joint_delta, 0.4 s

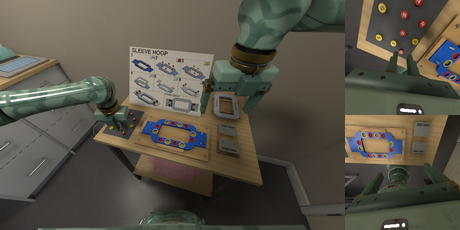R joints 129 41 -96 120 -99 110 -137, 385 -146 250, 0 0 -100, 0 -100 0, 110. L joints 93 50 -93 111 114 -101 93, 463 223 49, 0 0 -100, 0 -100 0, 24. Torso joints 290. Base. Head -1 48. Camera 164 -1 473, 66 -1 -75, -1 -100 0

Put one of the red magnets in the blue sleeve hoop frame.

R500501500500500500500500 L470501498493463524485500
